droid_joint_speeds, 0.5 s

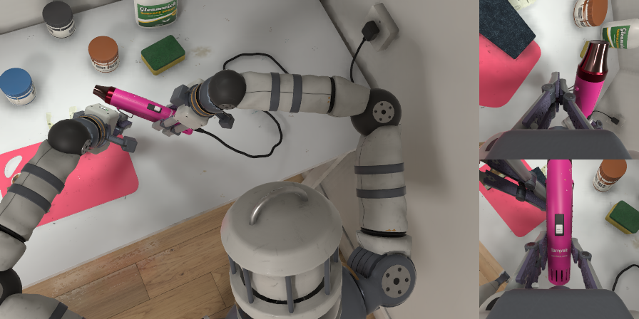R joints 139 23 76 91 104 60 -162, 520 -1 136, 31 35 -88, 74 -67 0, 38. L joints 134 40 74 92 106 50 -89, 561 92 118, 38 -47 -80, 54 -59 60, 0. Torso joints 361. Camera 101 176 1131, 26 -26 -93, -42 -90 14

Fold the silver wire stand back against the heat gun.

[0.00, 0.00, 0.00, 0.00, 0.00, 0.00, 0.00, 1.00, 0.08, -0.02, 0.01, 0.07, -0.01, 0.03, 0.12, 1.00, 0.000]
